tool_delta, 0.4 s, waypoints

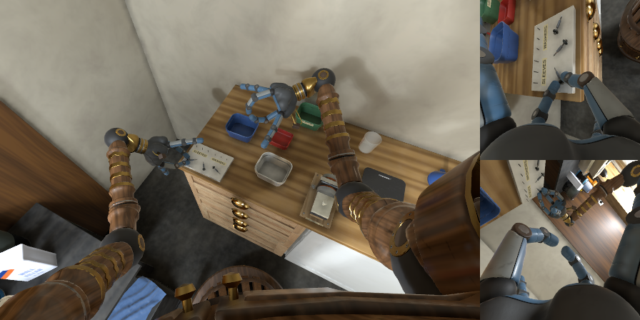R 31 653 590, -90 37 -22, -36 -93 -9, 15, tips 0 -17 163, 146 0 157, 0 17 163, -146 0 157. L -238 878 540, 74 66 10, 14 -1 -99, 9, tips 0 15 181, 145 0 158, 0 -13 181, -145 0 158. Base. Head -13 58. Camera 910, 0 85 52, 100 0 0

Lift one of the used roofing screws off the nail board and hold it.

R500500500500500500499t500500500i500500500m500500501r500500500 L499499502501500500491t500490493i488500509m500512491r511500509 B500500500 E500500
